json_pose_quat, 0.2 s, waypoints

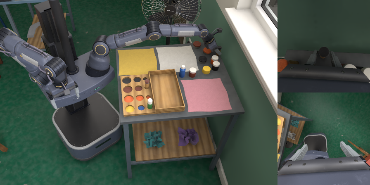R 396 -203 217, 0 0 -100, 0 -100 0, 110. L 478 846 37, 35 53 -77, 84 -55 0, 42. Base. Camera 1276 -413 1238, -52 39 -76, 60 80 -1
{"right": {"position": [0.396, -0.203, 0.217], "rotation": [0.000, 1.000, 0.000, -0.001], "gripper": 0.110}, "left": {"position": [0.478, 0.846, 0.037], "rotation": [0.160, -0.828, -0.449, -0.296], "gripper": 0.042}, "base": [0.000, 0.000, 0.000]}

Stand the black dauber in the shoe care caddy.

{"left": {"position": [0.478, 0.847, 0.036], "rotation": [0.162, -0.827, -0.448, -0.298]}}
